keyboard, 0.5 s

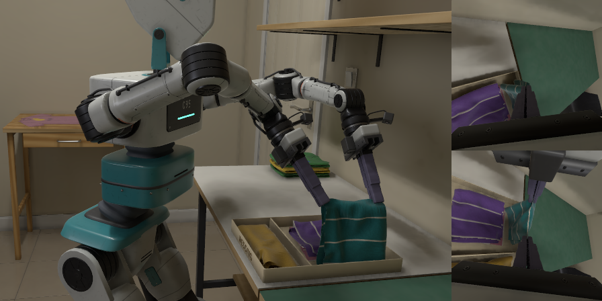R 242 350 1013, 51 74 -43, 9 -55 -83, 3. L 374 346 1029, 20 83 -52, 9 -55 -83, 2. Base. Camera 513, 1 23 97, 100 -5 0

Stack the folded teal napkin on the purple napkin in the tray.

R> a8 f6 w34 q2 j2 x2 L> a10 f3 w41 q2 j2 x2
